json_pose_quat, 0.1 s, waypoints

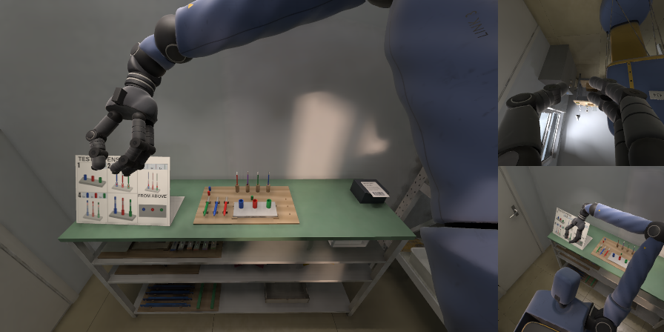R 533 193 1298, -62 33 -71, -41 -91 -7, 35, tips 0 -34 177, 15 23 178, -15 23 178. Head -13 32. Camera 144 -22 1500, 83 -18 -53, -22 -98 0
{"arm": {"position": [0.533, 0.193, 1.298], "rotation": [0.111, -0.908, 0.179, 0.363], "gripper": 0.035, "thumb": [0.000, -0.034, 0.177], "index": [0.015, 0.023, 0.178], "middle": [-0.015, 0.023, 0.178]}, "head": [-0.219, 0.556]}

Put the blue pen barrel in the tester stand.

{"arm": {"position": [0.587, 0.148, 1.240], "rotation": [0.040, -0.803, 0.468, 0.366], "gripper": 0.024, "thumb": [0.000, -0.025, 0.174], "index": [0.015, 0.017, 0.176], "middle": [-0.015, 0.017, 0.176]}, "head": [-0.209, 0.552]}
